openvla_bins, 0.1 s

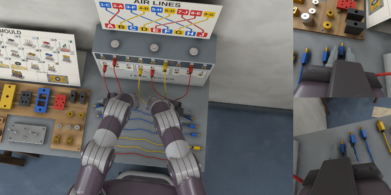R 192 93 1497, 72 29 63, -14 95 -28, 27. L -224 39 1514, -72 10 69, 13 -95 27, 27. Base. Camera 1487, 0 -28 -96

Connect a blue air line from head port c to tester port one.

128 128 128 128 128 128 74 128 128 128 128 128 128 74 128 128 128
